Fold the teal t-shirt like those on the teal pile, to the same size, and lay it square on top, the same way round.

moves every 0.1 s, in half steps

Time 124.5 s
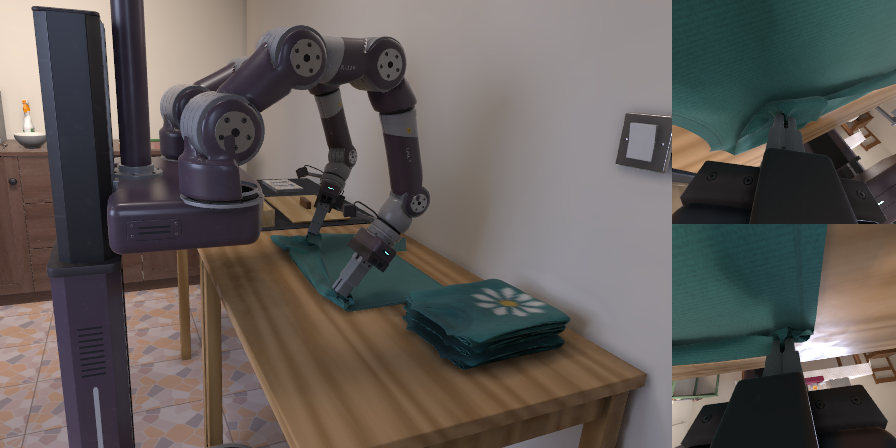C517 R508605483444580478537500407004e516496481 L491601564470581449510450414003e482493575

R499500497 L510502502
R501500498 L512502503499500497500
L509502504499500497510
R500500500 L507500503498500499504
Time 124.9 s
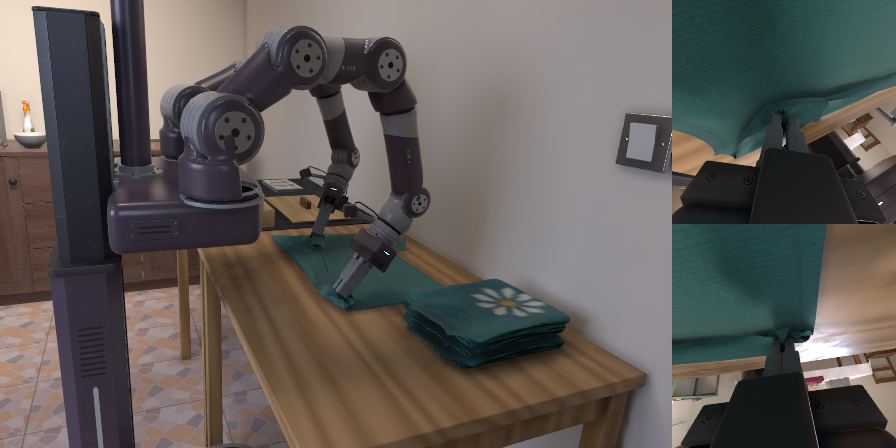C517 R508605483444580478537500407004e517496481 L494602565470580448510449415013e483495576

R500500500500500500510 L508500501498500499505
R503498499501500498500 L506500500
R503498497501500498515 L504498502500500500512
R503500497501500498500 L504498502
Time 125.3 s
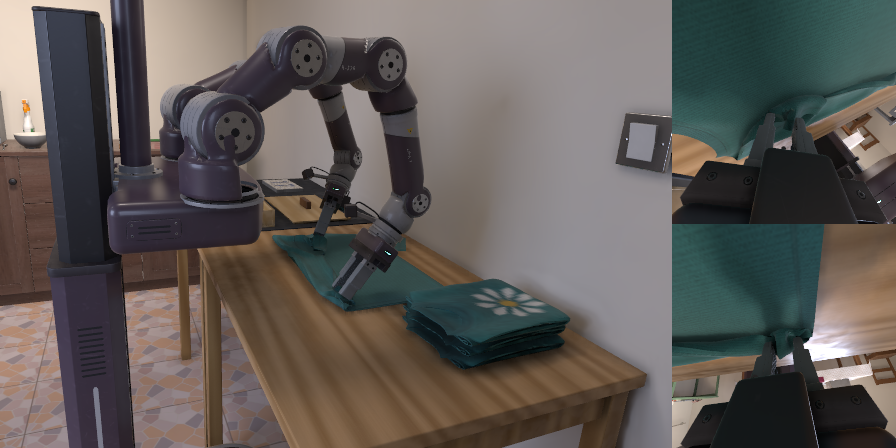C517 R509605483445580478537500407025e517496481 L495602566470580448510448415025e483496576

R506500500501500498506 L506498500500500500506
R508498501502500494500 L508498501501500498500
R510496502503500493500 L511496505503498497500
R515492506505500489500 L518492510504498495500
